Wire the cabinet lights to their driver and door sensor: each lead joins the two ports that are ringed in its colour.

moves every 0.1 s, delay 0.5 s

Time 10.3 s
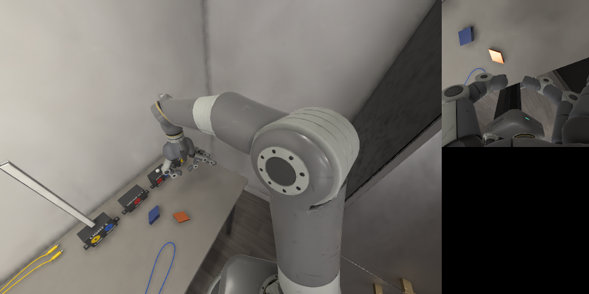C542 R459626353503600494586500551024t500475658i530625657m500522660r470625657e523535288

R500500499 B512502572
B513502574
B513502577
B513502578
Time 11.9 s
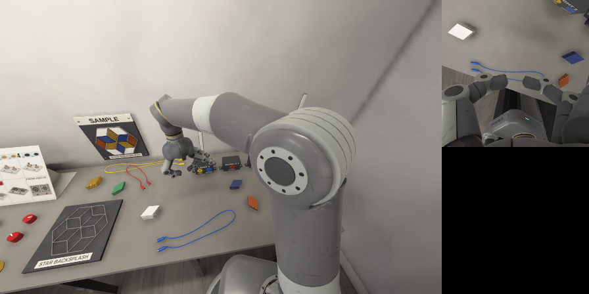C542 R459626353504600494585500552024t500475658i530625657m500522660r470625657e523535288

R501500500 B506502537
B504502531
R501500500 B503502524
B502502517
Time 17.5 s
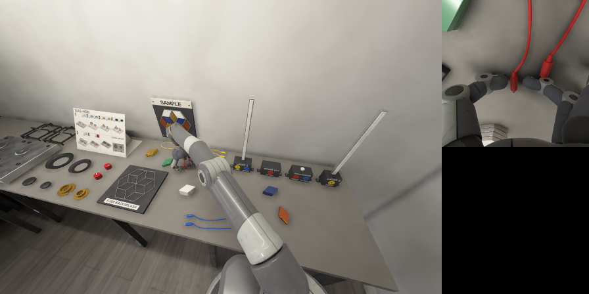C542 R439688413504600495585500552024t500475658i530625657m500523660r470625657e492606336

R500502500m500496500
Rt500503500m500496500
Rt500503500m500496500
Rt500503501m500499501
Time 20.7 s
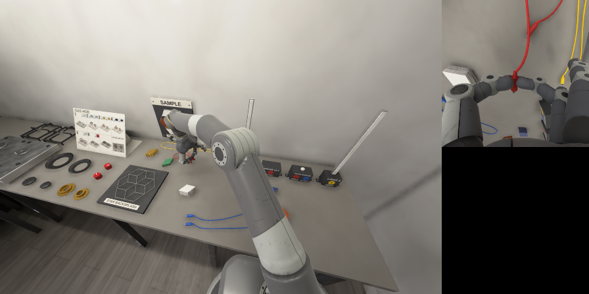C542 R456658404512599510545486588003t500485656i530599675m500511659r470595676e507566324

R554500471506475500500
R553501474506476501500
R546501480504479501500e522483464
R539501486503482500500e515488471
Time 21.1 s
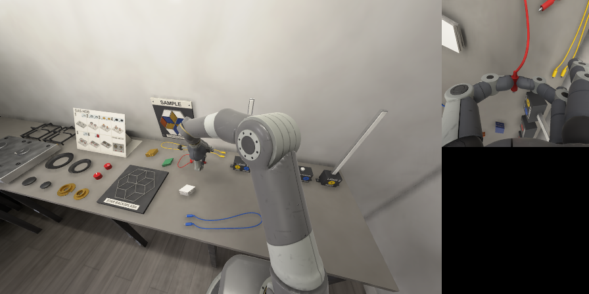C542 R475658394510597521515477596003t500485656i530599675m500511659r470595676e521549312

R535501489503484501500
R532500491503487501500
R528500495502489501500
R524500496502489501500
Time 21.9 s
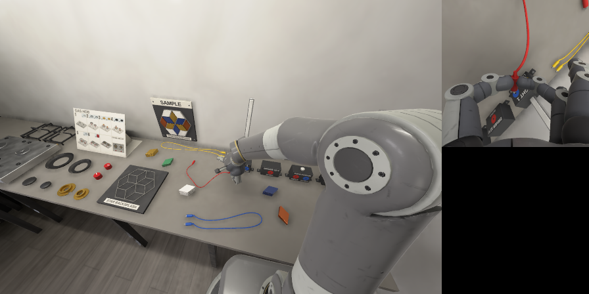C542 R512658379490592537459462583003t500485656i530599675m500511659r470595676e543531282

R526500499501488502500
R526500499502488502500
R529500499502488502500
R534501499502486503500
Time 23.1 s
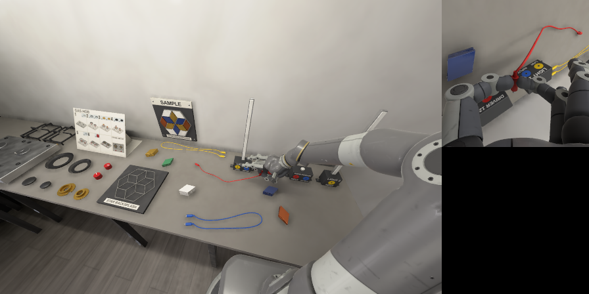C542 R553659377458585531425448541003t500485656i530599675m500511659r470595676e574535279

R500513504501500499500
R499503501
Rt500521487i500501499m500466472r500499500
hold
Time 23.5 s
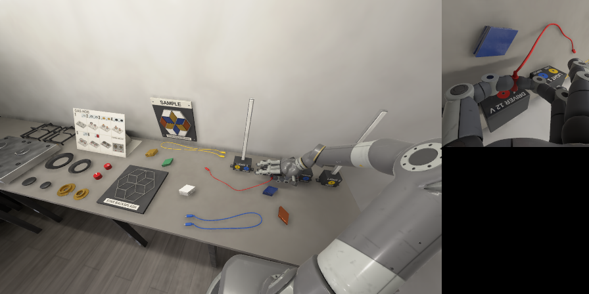C542 R569673381445582519420442518003t500485656i530599675m500511659r470595676e593550292

hold
R500501501i500498501
R502505506
R503509511
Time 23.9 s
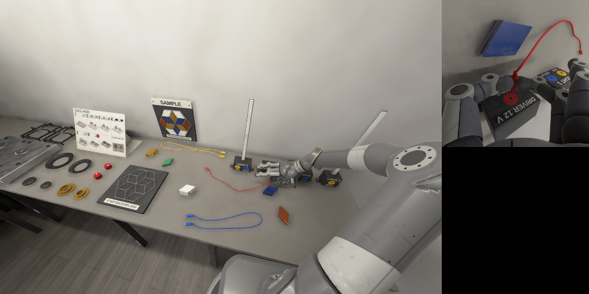C542 R570678382445582519420442517003t500485656i530599675m500511659r470595676e598556296

R503507511
R502502508
R501499505
R501499505
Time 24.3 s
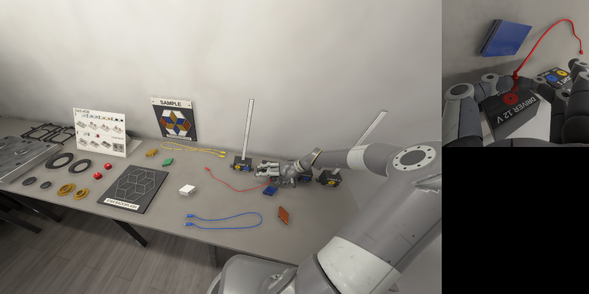C542 R570678383446582519420443517003t500485656i530599675m500512659r470594676e598556296

R501500506
R502500507
R502500507
R502500508
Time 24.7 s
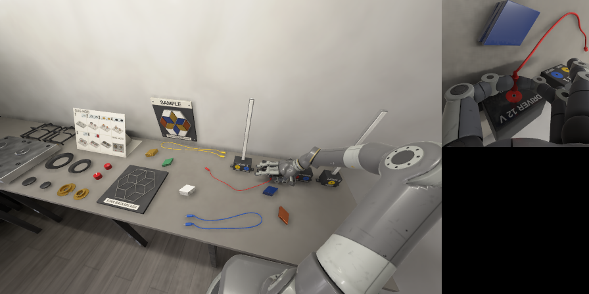C542 R571681387446582519420443517003t500485656i530598676m500512659r470594676e599559300

R502500507
hold
R502499505
hold
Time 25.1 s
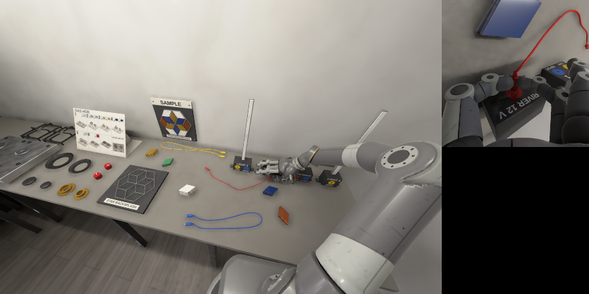C542 R571681390445582519420443517003t500485656i530598676m500512659r470594676e599561301

R502499506
R503499509
R504500512
R503500510
hold
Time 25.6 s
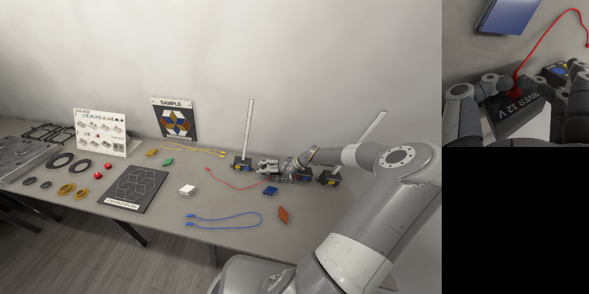C542 R571681391445582519420442518003t500485656i530598676m500512659r470594676e599561302

hold
R501500503
R500500499
R500500499t500521486i500499500m500466473
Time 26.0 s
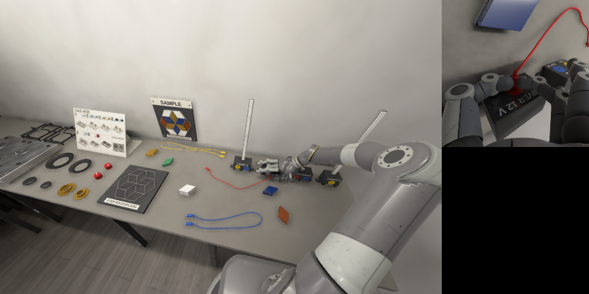C542 R572681392445582519420442518003t500485656i530598676m500512659r470594676e600562303

R500500499
hold
Ri500498500
Rt500516490m500472481
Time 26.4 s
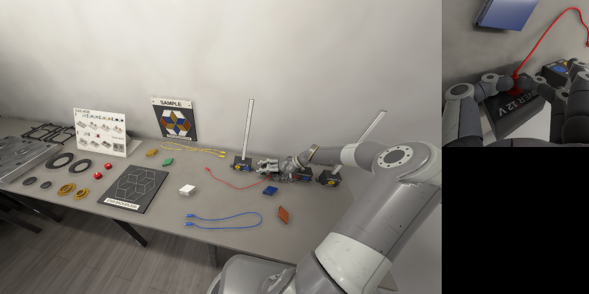C542 R572681392446582519420442518003t500485656i530598676m500512659r470594676e599562303

R500500500t500506497i500500501m500489495
R500500501t500499500i500502500m500500501
R501500500t500498500m500501500
R501499500t500497499m500502499
R500499499t500496499m500503499
R501497498t500491501i500514492m500509499r500514493
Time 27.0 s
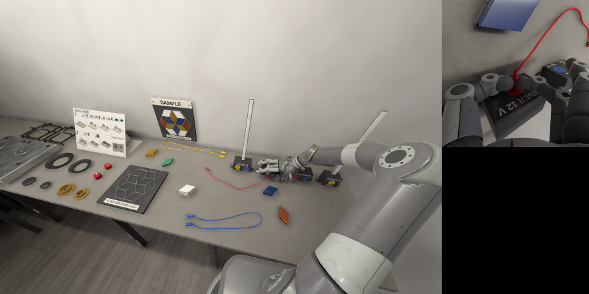C542 R572681391446582519420443517003t500485656i530595676m500512659r470594676e599561302

R505490495t500494501i500516490m500509500r500517491
R507480492i500516490m500506500r500521488
R505466486i500515489m500502501r500518488
R498457483499498499500t500499501i500513490r500513490
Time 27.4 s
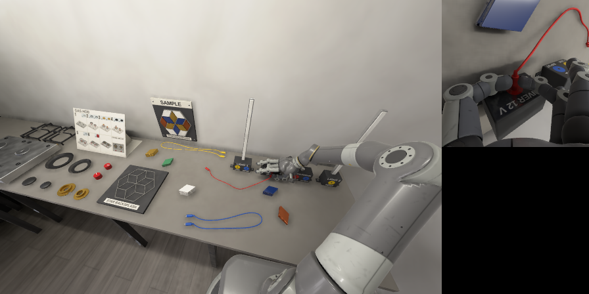C542 R572680391446582519420443517008t500483657i530596676m500514660r470594676e599561302

R478461486499492495500r500508493
R456472491498486492500i500505496
R443485497498484491500i500503498
R439495499499484491500
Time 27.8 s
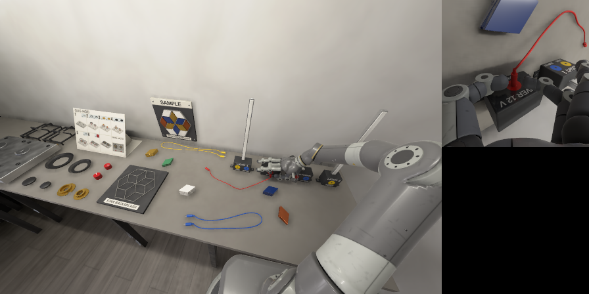C542 R574676389446582519420443517023t500476657i530611668m500522659r470610668e598558299

R440499500500484490500
R440499502501484490500
R439499504501484491500
R440500507502484491500
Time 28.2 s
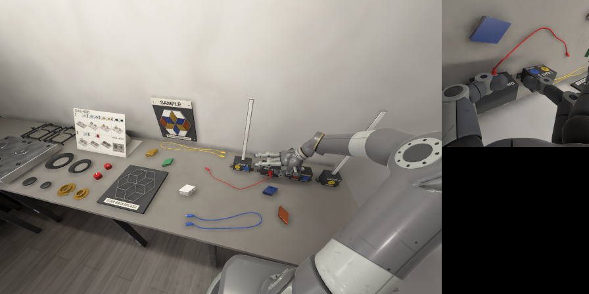C542 R565660383450586513415449509024t500475658i530623658m500523660r470623658e587546292

R441500513503484491500
R442500518503484491500
R444501523504484491500
R447502526505484491500
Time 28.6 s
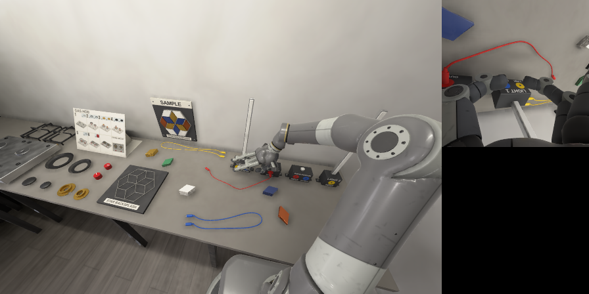C542 R538658383462592502408462487024t500475658i530624658m500523660r470624657e573542298

R448507527505484492500
R450516527506485492500
R457527524507485493500
R465534519507486494500
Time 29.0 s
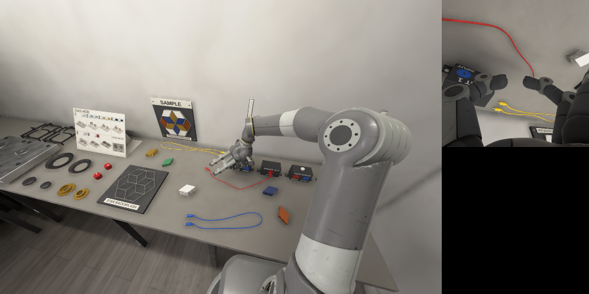C542 R512659388476597497410476463024t500475658i530624658m500523660r470624657e560545308

R475533513504491496500
R485527509502497499500
R494515505
hold
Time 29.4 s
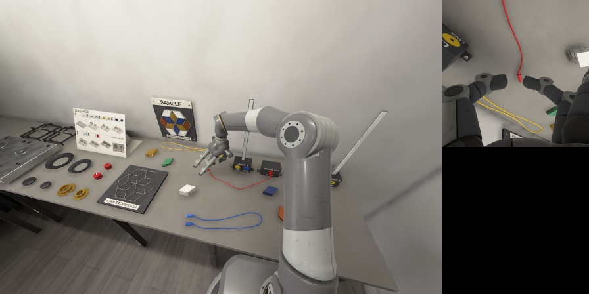C542 R489662400489599500420491440024t500475658i530624658m500523660r470624657e544555323

hold
hold
hold
hold
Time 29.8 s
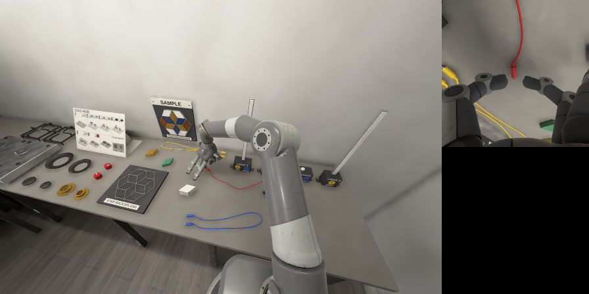C542 R477676406496600504429500429024t500475658i530624658m500523660r470624657e534565331

R501500500
R501500500
hold
hold
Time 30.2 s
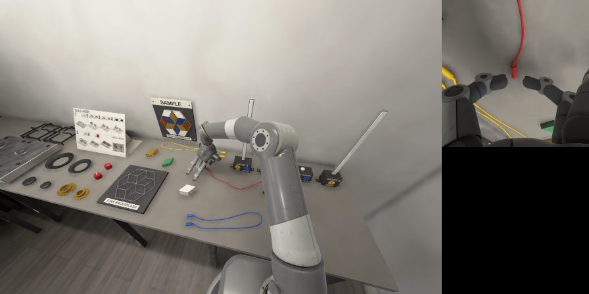C542 R477677406495600505429500430024t500475658i530624658m500523660r470624657e534566332

R500506501500497500500
R500514501500494500500
R500520501500494500500
R499521501500494500500
R499518501
R500514500
R501507499
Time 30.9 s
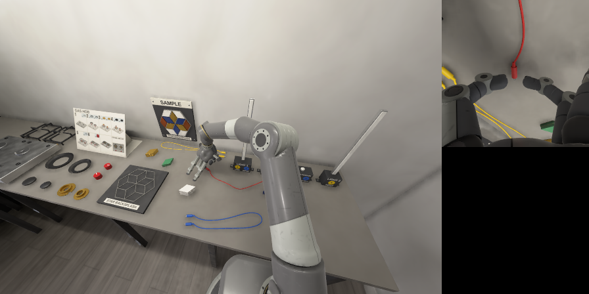C542 R477678407495600505430500428024t500475658i530624658m500523660r470624657e534566333

hold
R500502500
hold
Rt500504500m500496500
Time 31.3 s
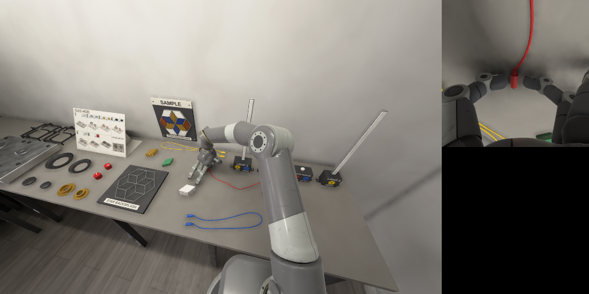C542 R477687407495600504436500423024t500475658i530624658m500523660r470624657e534571336

hold
Rt500504500m500496500
Rt500503501m500496501
Rt500503501m500496501
Rm500496501
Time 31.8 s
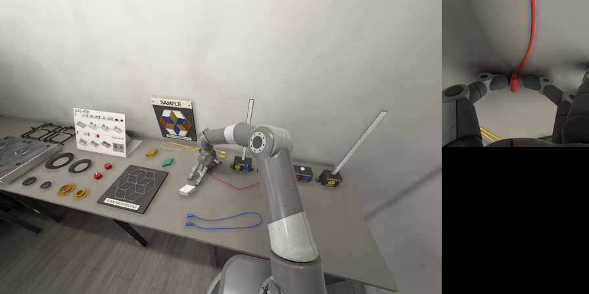C542 R476688407495600504436500423024t500475658i530624658m500522660r470624657e534572336

Rt500504500m500495500
Rm500495500
Rt500499500m500499500
Rt500507495i500499501m500487492r500497503
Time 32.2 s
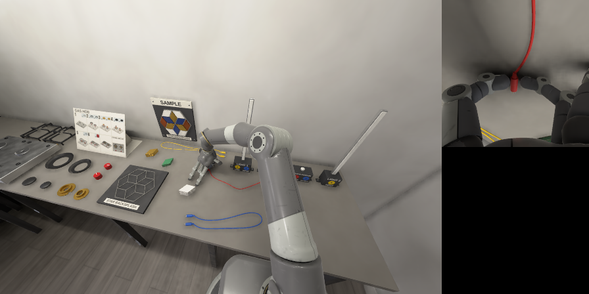C542 R476688407495600504436500423015t500479657i530624658m500518659r470624657e534572336

Rt500516490i500496504m500474482r500493506
Rt500523485i500492507m500466473
Rt500521486i500491508r500492506
Rt500522486m500467474r500492506
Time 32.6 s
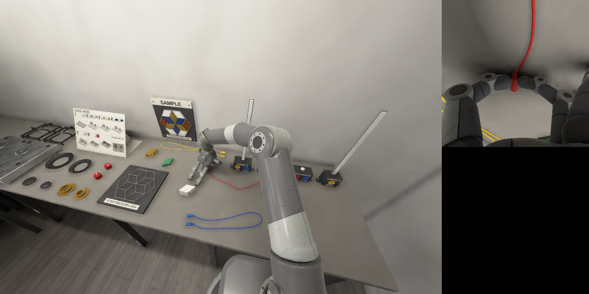C542 R476688407495600504436500423008t500482658i530624658m500514660r470624657e534572336

Ri500490508m500466474r500492506
Ri500489508r500492505
Ri500490508m500466473r500492505
R502501501r500492505
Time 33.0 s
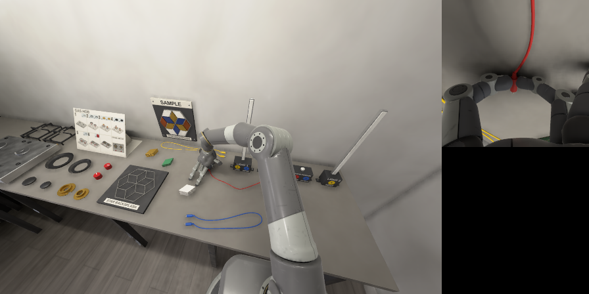C542 R476689407494600504436499423004t500483656i530623659m500511658r470619662e534572336

R502491501i500492506r500492505
R502478501i500492506r500492505
R502460499500505501500r500492505
R507448496497510503500m500466472r500493504
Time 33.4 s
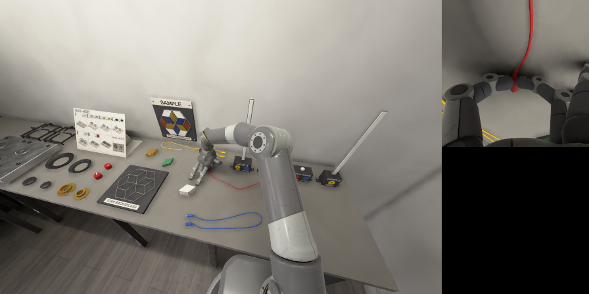C542 R476688407493600503436498423003t500484656i530618663m500511659r470613666e534572337

R521447491495512504500
R536453485495513505500
R548468479495514506500
R556483475495514507500
